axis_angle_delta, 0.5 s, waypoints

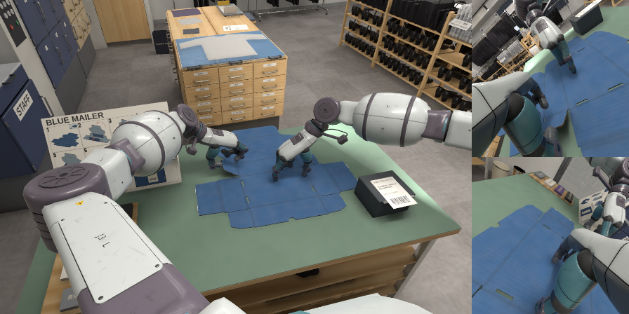R 774 -65 842, 0 0 -100, 1 100 0, 55, tips 22 6 153, 21 109 155, 9 54 88. L 863 133 863, 9 -10 -99, -15 98 -11, 25, tips 24 -27 132, 25 -90 135, 8 -54 93. Base. Camera 89 253 1535, 76 -14 -64, -21 -98 -3

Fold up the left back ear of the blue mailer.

right position: -0.1 -0.2 -1.8; rotation: -0.05 0.85 0.53 0.4; gripper: 5.8; thumb: 0.0 -0.1 0.0; index: 0.1 0.2 0.0; middle: 0.0 0.0 0.3
left position: 0.3 -3.1 1.0; rotation: -0.29 0.68 0.67 1.0; gripper: 2.2; thumb: 0.0 -0.3 0.0; index: 0.0 0.0 0.0; middle: 0.0 0.0 0.0
base: 0.0 0.0 0.0
